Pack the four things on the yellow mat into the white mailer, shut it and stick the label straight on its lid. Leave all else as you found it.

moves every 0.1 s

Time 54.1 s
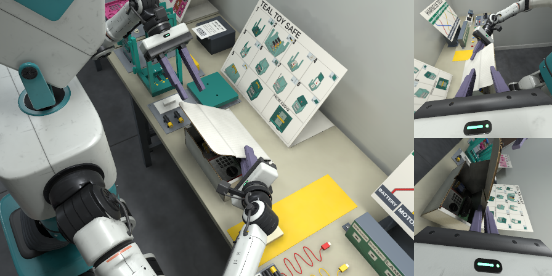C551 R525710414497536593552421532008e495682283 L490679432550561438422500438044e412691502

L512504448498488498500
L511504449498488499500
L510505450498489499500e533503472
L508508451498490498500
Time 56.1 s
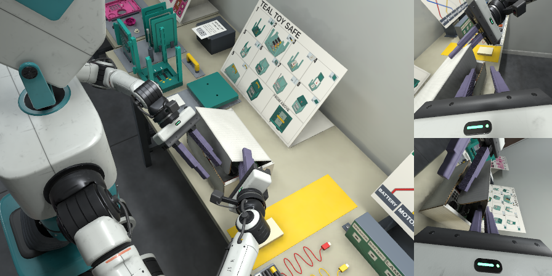C551 R524712413501528596543413525008e491685281 L502718402564557449438499421044e413709488

R496508498504499493500e489513498 L498499501
R496508498504499494500e489513498 L499498501
R497508498503499495500 L499498500
R497507499503500496500 L500499501
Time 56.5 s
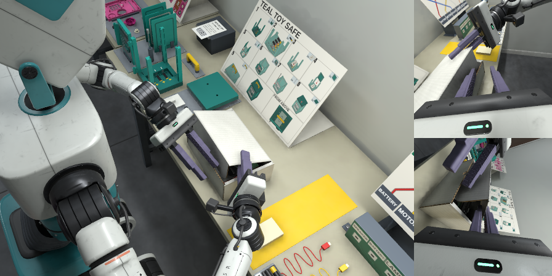C551 R523714413503523597534408521008e487690280 L501719401564558450439499421044e413710487

R498506499 L501499501
hold
R498504499500499500500 L502498502
hold
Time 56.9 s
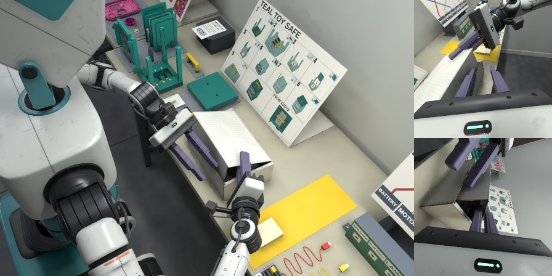C551 R523714413504521598532407519008e486691280 L500719401564558450439499421044e413710487

L502498502
L497493499
L491485496
L492471497
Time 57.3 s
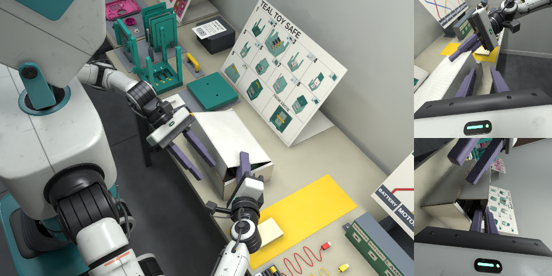C551 R523715413504521598532407519008e486692280 L498716399565557450439500421044e413710487

L498458501
L508462514
L517476530
L523489541
